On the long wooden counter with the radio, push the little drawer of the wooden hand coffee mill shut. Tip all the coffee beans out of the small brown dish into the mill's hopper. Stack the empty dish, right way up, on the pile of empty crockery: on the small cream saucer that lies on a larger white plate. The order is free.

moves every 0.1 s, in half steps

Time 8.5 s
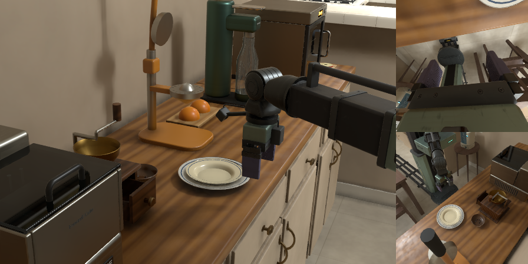C522 R537626515500600500542500591094e552577494

R500500500500500500460
R493500505503494501460
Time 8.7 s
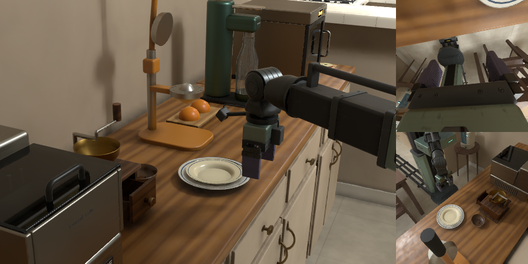C522 R537626515500600501541500591094e552577494

R481500512506486504460
R465500520509476507500
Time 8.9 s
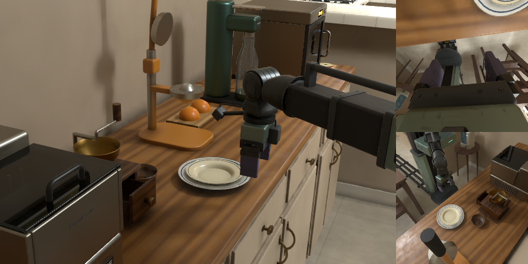C522 R534626516498600503535498594080e550577494

R449498528514464509460
R438496533520456512460
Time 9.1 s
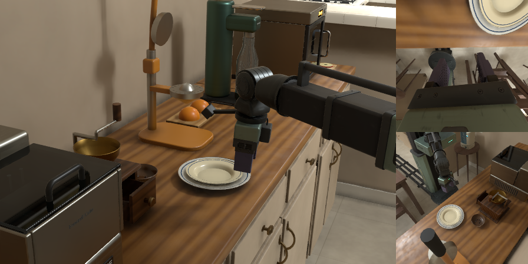C522 R528626520493599508520493598054e547577495

R433494537522452513467
R429492538524450512500
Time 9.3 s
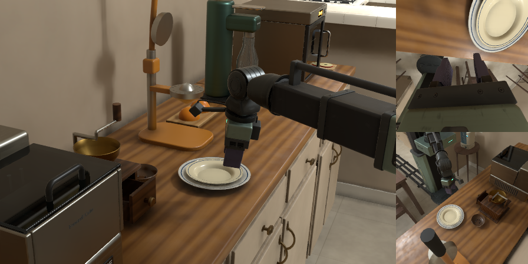C522 R520625524486598515502485599038e543577497

R427490539526450511500
R426488537526450511500
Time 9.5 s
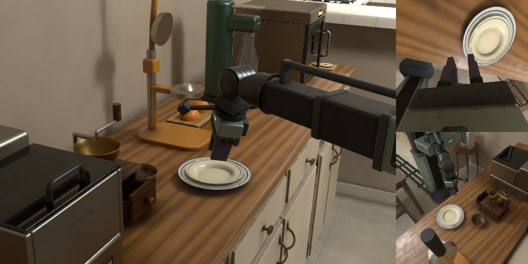C522 R512624528479596521484476596025e539577498

R428486536526452511500
R428484536528452511500
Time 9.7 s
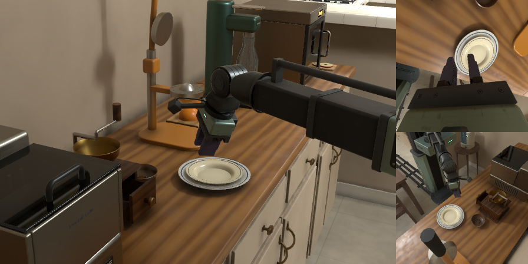C522 R504623532472592525468466589025e535577500

R426482535529450508500
R426480535529452508500
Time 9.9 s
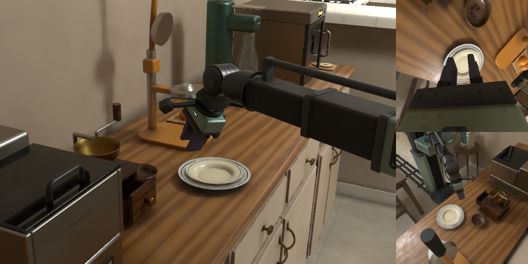C522 R496621536464589529454456577025e531577502

R426480535530452510500
R429478532527454509500
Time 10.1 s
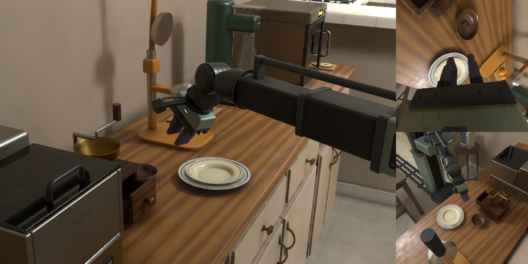C522 R488619539456584531442447562025e527577505

R432480529527456509500
R445482524523466508500
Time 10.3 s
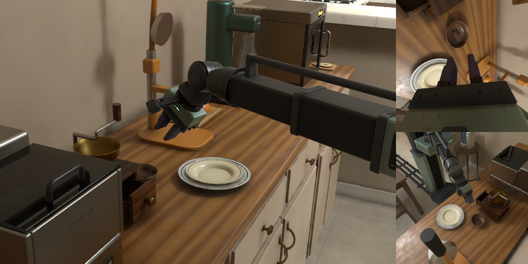C522 R481617542449580531435440548025e523577508

R462486517517476506500
R478492509510486503500
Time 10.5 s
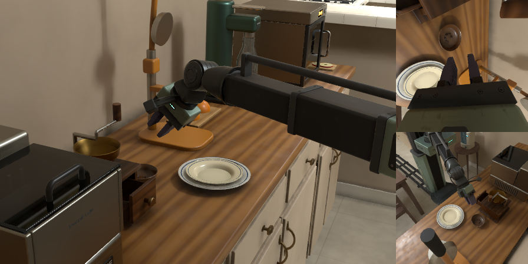C522 R477615544445578532433437539025e521577510

hold
hold
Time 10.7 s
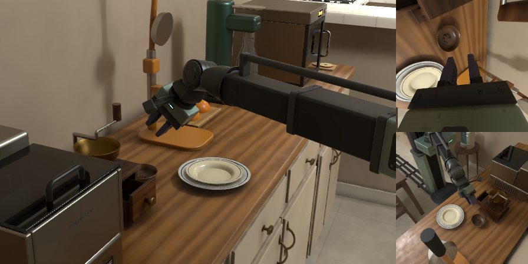C522 R477615544445577531433437538025e520577510

hold
R500504500
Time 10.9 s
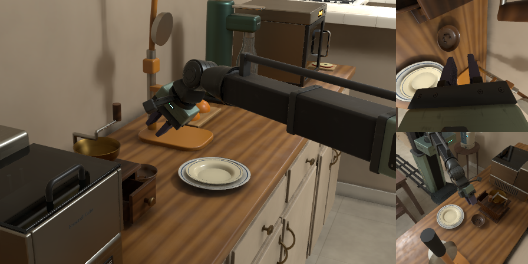C522 R477615544445577531433437538025e520577510

R500514500e502516499
R500530500e500530500
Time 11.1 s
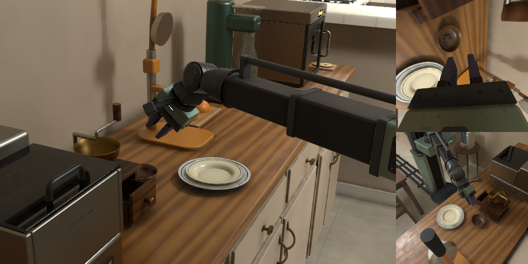C522 R477617544445577531433437538025e520579510

R500544500e498540501
R500556500e496544501
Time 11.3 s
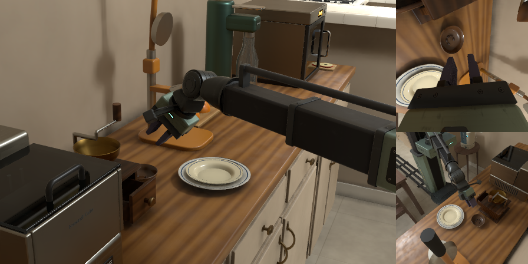C522 R477622544445578531433437539025e520583510

R500558500e495544504
R500554500e498544501
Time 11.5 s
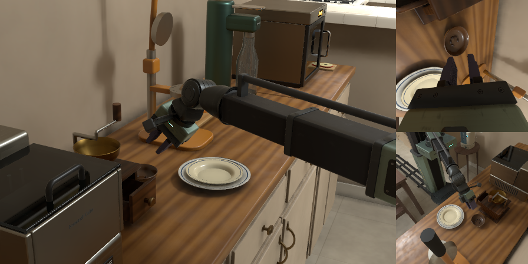C522 R477628544446579531432438539025e520588511

R500552500e500544500
R500550500e500544500
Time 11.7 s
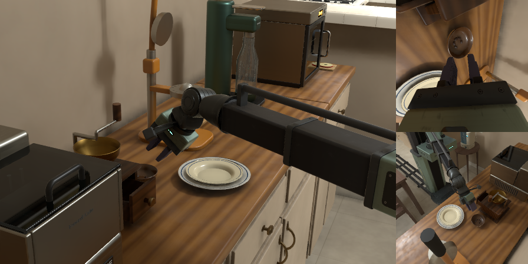C522 R477633544446578531432438539025e520593510

R500552500e500544500
R500552500e500544500
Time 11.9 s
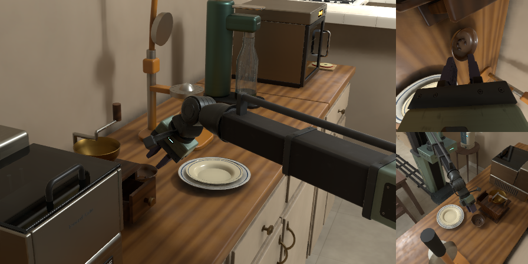C522 R477638544446578531432438539025e520598510

R500544500e502544499
R500530500e506536498
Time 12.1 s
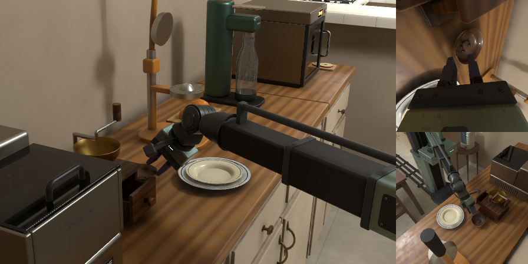C522 R477642544445578531433437539025e520603510

R500514500e504516499
hold
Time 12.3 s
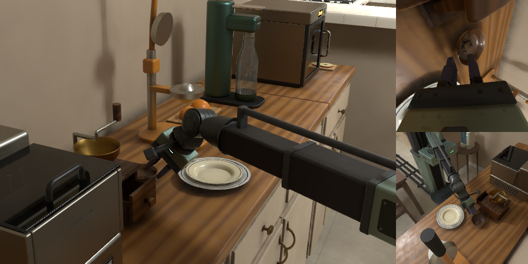C522 R477643544445577531433437538025e520606510

R500498500
hold
hold
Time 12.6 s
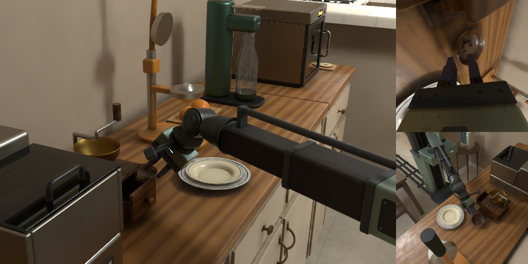C522 R477643544445577531433437538025e520605510

R498506501499500496500
R497512503494500490500
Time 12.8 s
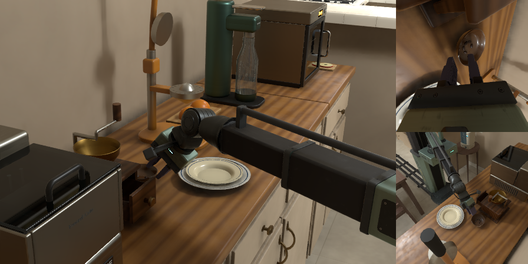C522 R477644544447579530431439539025e520606510

R494520507491500482500
R492524507488500479500
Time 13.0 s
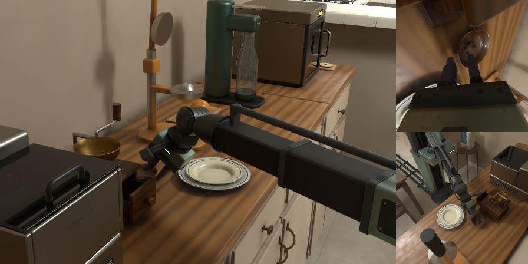C522 R476646545453584527427445541025e517605512

R490524508487500477500
R492520507487500477494
